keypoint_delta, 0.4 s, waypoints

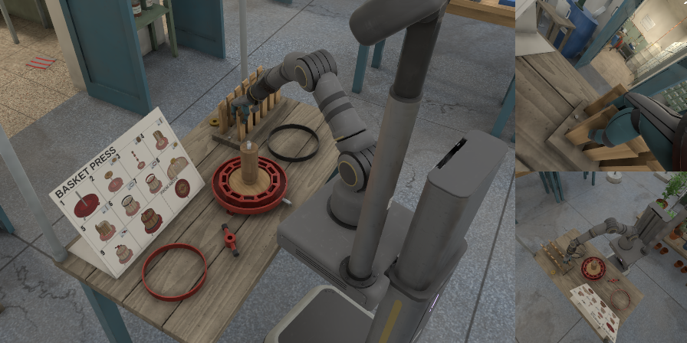R -61 998 1266, 0 100 0, -85 0 52, 10, tips 13 28 105, 18 50 106, 4 51 105. Base. Camera 1108, 0 70 71, 100 0 0

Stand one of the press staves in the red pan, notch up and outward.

R491440467487500508509500504t500505499i500498500m500499499 B500500500
